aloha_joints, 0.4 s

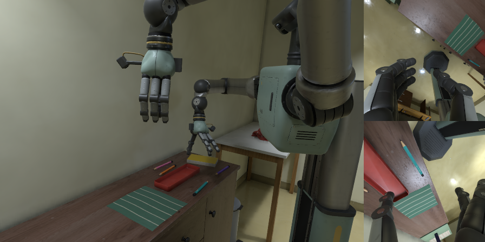R joints 83 70 -85 136 -75 7 26, 355 -216 991, -5 32 -95, -64 72 27, 126, tips 0 -76 145, 23 103 129, 0 74 147, -23 103 129. L joints 156 37 -138 106 -79 46 -129, 475 287 1256, 0 0 -100, 0 -100 0, 36, tips 0 28 145, 23 -26 147, 0 -26 147, -23 -26 147. Torso joints 789. Base. Camera 384 850 1359, 5 -98 -21, -100 -7 5
[2.724, 0.651, -2.406, 1.852, -1.378, 0.800, -2.245, 0.29, 0.000, 0.028, 0.145, 0.023, -0.026, 0.147, 0.000, -0.026, 0.147, -0.023, -0.026, 0.147, 1.440, 1.229, -1.485, 2.378, -1.303, 0.118, 0.453, 1.00, 0.000, -0.076, 0.145, 0.023, 0.103, 0.129, 0.000, 0.074, 0.147, -0.023, 0.103, 0.129, 0.789, 0.000, 0.000, 0.000]

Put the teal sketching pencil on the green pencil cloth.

[2.734, 0.645, -2.421, 1.855, -1.364, 0.807, -2.241, 0.29, 0.000, 0.028, 0.145, 0.023, -0.026, 0.147, 0.000, -0.026, 0.147, -0.023, -0.026, 0.147, 1.678, 1.084, -1.772, 2.443, -1.298, 0.042, 0.416, 1.00, 0.000, -0.075, 0.145, 0.023, 0.102, 0.129, 0.000, 0.074, 0.147, -0.023, 0.102, 0.129, 0.788, 0.000, 0.000, 0.000]
